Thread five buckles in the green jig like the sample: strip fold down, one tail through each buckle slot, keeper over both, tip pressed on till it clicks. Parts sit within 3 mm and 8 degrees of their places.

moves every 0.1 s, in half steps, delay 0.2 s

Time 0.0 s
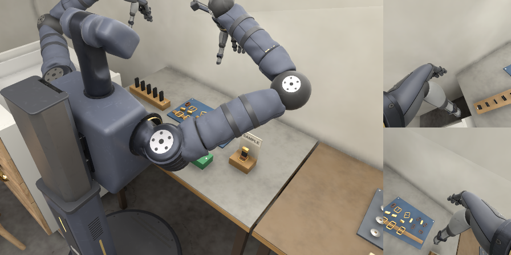C541 R536615482500600500561500579096t515488623i521606624m504606625r487607622l472604602e563595399 L451618554500600500439500421096t515512623i521394624m504394625r487393622l472396602e370614528

hold
B495500497
B483500489
B468501478
L496494489 B455501468
R496494486 L497492487 B446502463
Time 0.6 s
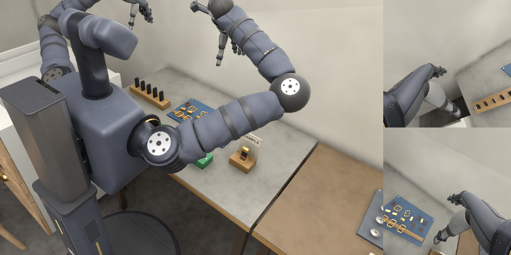C541 R535616478500600499562501578096t515488623i521606624m504606625r487607622l472604602e561595395 L452619552500600499438499422096t515512623i521394624m504394625r487393622l472396602e369614526

B443502462
B447502465
B457501472
B470501481
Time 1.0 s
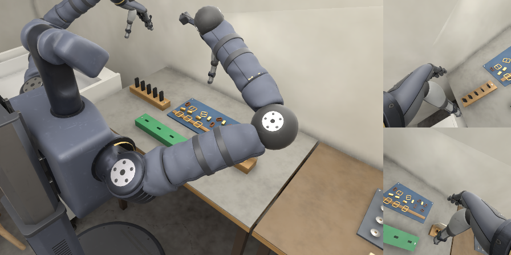C541 R527615447500600500570500571096t515488623i521606624m504606625r487607622l472604602e546595366 L453618530500600500429500429096t515512623i521394624m504394625r487393622l472396602e369614516

R504504508 L502504507 B486500491
hold
hold
hold
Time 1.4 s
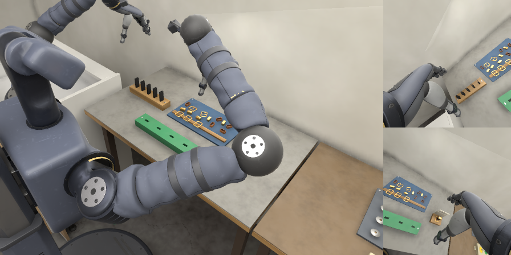C541 R522615435500600501574499567096t515488623i521606624m504606625r487607622l472604602e534595348 L451618520500600500426500433096t515512623i521394624m504394625r487393622l472396602e367614509

hold
hold
hold
hold
